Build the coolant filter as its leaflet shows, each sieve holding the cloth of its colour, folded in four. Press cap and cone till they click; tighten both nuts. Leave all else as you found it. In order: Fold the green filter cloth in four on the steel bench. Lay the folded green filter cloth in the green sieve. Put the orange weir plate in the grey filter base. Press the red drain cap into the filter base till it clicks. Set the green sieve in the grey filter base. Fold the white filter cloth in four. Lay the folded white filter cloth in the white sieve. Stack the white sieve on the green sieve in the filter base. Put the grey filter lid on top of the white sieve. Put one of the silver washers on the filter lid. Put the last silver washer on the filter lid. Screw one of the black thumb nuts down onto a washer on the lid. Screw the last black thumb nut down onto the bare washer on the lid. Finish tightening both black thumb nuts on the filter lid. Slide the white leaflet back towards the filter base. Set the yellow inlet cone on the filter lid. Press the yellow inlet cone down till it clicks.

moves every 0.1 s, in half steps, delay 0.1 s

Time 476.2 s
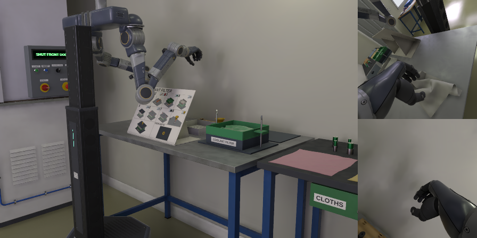C510 R521500745538571560537429560021t515529624i521565626m504565626r487565621l473568609e454540666 L436568827501600499495501600041t515481624i521425625m504425625r487425622l473422609e368494833

L496514502502530501500
L498508499502518501500e526494500
hold
hold
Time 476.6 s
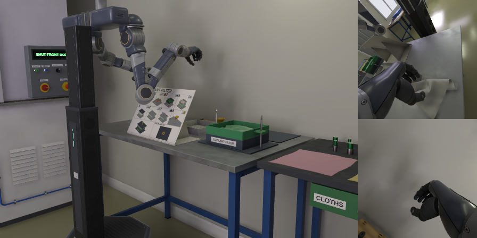C510 R521500745538571560538429560021t515529624i521565626m504565626r487565621l473568609e454541666 L436571827500600500512500599041t515481624i521425625m504425625r487425622l473422609e375494833

hold
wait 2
L500500497
hold
hold
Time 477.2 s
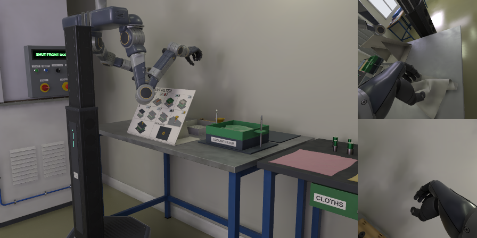C510 R521500745538571560537429560021t515529624i521565626m504565626r487565621l473568609e455541666 L436571827500600500512500599041t515481624i521425625m504425625r487425622l473422609e375493833

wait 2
B502500500
B504500500
B506500500
B507499500
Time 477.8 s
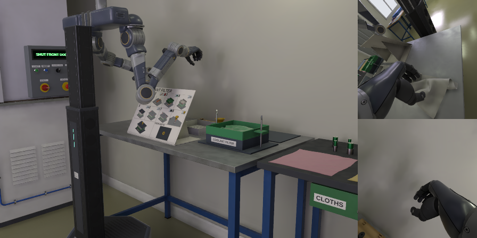C510 R522499746538571560537429560021t515529624i521565626m504565626r487565621l473568609e455541667 L436571828500600500512500599041t515481624i521425625m504425625r487425622l473422609e376494833

B508499500
B509500500
B510500500
B510500500
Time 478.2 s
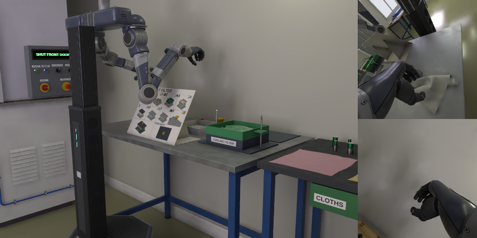C510 R525500748538571560537429560021t515529624i521565626m504565626r487565621l473568609e458541669 L440571830500600500512500599041t515481624i521425625m504425625r487425622l473422609e378494836

B509500500
B508500500
B507499500
B506499500
